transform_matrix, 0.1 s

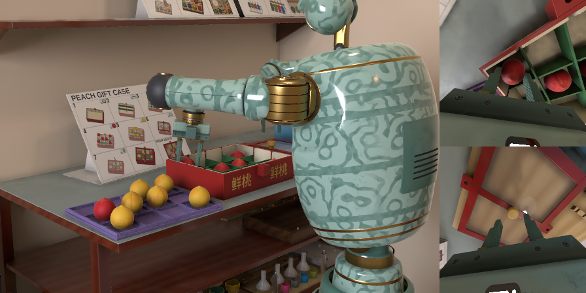R 626 -332 98, 0 0 -100, -71 -70 0, 46. L 562 134 72, 9 9 -99, -69 -71 -12, 48. Base. Camera -762 1310 523, 69 -69 -22, -70 -71 0
right matrix: 0.699 -0.715 0.002 0.626 -0.715 -0.699 0.000 -0.332 0.001 -0.001 -1.000 0.098; gripper: 0.046
left matrix: 0.718 -0.690 0.086 0.562 -0.696 -0.713 0.086 0.134 0.002 -0.121 -0.993 0.072; gripper: 0.048
base: 0.000 0.000 0.000

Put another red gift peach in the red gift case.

left matrix: 0.719 -0.690 0.084 0.562 -0.695 -0.714 0.086 0.133 0.001 -0.120 -0.993 0.058; gripper: 0.045
